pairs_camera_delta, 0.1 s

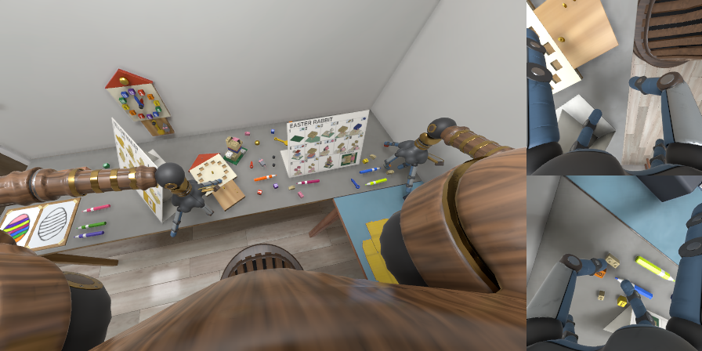R 699 -47 936, 0 49 87, -100 2 -1, 44, tips 0 -32 179, 145 0 158, 0 32 179, -146 0 158. L -285 139 788, 0 49 87, 84 47 -27, 80, tips 0 49 179, 143 0 160, 0 -50 179, -146 0 158. Base. Camera 857, 0 -49 -87

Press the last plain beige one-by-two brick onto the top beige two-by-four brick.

R: position x=+5 y=+6 z=+8 grip=-1 thumb thumb_x=+0 thumb_y=+0 thumb_z=+0 index index_x=+1 index_y=+0 index_z=+0 middle middle_x=+0 middle_y=+0 middle_z=+0 ring ring_x=+0 ring_y=+0 ring_z=+0 | L: position x=+0 y=+0 z=+0 grip=-1 index index_x=+4 index_y=+0 index_z=-4 middle middle_x=+0 middle_y=+0 middle_z=+0 | base forward=+0 left=+0 turn_left=+0.0
